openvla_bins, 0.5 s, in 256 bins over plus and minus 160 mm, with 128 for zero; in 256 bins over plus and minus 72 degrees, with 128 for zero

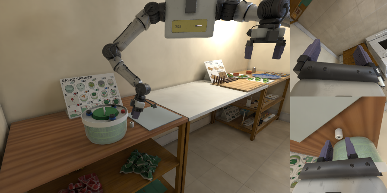R -65 117 965, -31 92 24, 22 31 -93, 37. L 477 -166 632, 1 95 32, 98 4 -17, 94. Base. Camera 498, -1 -95 -32

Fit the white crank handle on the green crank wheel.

120 156 135 128 128 128 100 128 128 128 128 128 128 255 128 128 128
